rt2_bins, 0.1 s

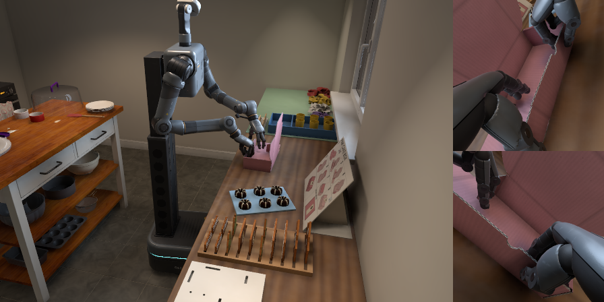R 409 -149 43, 4 -2 -100, 99 -13 4, 0, tips 17 39 122, 24 53 123, 6 52 123, -14 43 56. L 453 20 51, 0 0 -100, -60 80 0, 96, tips 17 13 122, 29 -105 124, 6 -107 124, -13 -40 67. Base. Camera 448 -1839 891, -8 90 -44, 99 10 2

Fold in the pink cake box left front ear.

0 128 128 128 128 128 128 255 128 128 128 128 128 128 128 128 128 128 128 128 138 119 128 128 128 128 0 128 128 128 128 128 128 128 128 128 128 128 128 128 128 128
